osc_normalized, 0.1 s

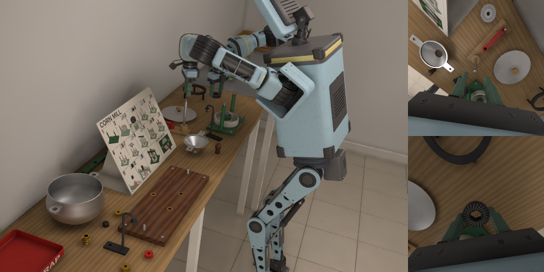R 520 -194 90, 0 0 -100, -31 -95 -1, 56. L 503 157 213, 0 0 -100, 67 -74 0, 36. Base. Camera -421 1863 1020, 38 -80 -47, -87 -48 10

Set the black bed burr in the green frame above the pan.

[-0.078, 0.123, 0.026, -0.005, 0.009, 0.183, 0.15, 0.000, 0.000, 0.000, 0.000, 0.000, 0.000, 0.34, 0.000, 0.000, 0.000]
